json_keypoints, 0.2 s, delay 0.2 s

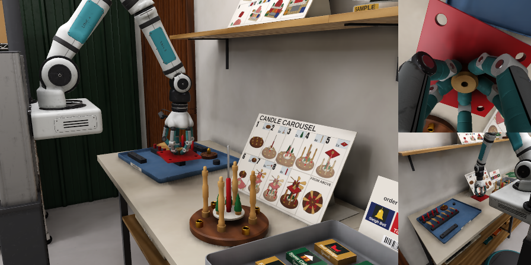R 450 -15 143, -5 4 -100, 86 -50 -6, 24, tips 0 -19 145, 19 -6 146, 13 16 146, -12 16 146, -19 -6 146. Base. Camera -14 -1262 506, 39 89 -22, 91 -41 -2
{"arm": {"points": [456.0, -19.5, 263.1, 430.8, -3.9, 144.8, 468.8, -25.8, 141.9], "thumb": [0.0, -19.4, 145.3], "index": [19.1, -5.6, 145.9], "middle": [12.6, 16.4, 145.8], "ring": [-11.6, 16.1, 146.3], "little": [-19.4, -6.3, 146.2]}, "base": [0.0, 0.0, 0.000]}

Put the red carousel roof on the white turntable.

{"arm": {"points": [458.7, -124.1, 308.9, 439.9, -113.7, 189.9, 465.5, -128.3, 188.3], "thumb": [0.0, -1.9, 134.7], "index": [-8.8, 1.5, 127.0], "middle": [-6.4, -4.6, 127.8], "ring": [6.1, -8.0, 126.5], "little": [8.3, 4.5, 126.6]}, "base": [0.0, 0.2, 0.000]}
